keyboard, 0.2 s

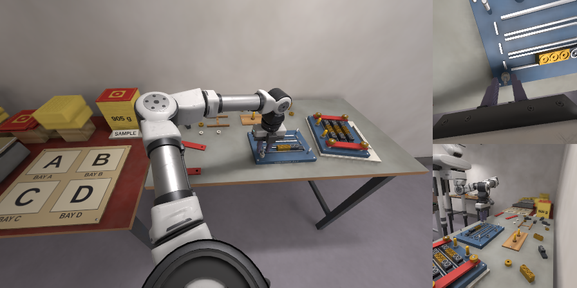R 193 494 459, 0 100 0, 100 0 7, 27. Base. Camera 552, 0 71 70, 100 0 0

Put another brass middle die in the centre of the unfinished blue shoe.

> a13 r28 w22 e3 z5
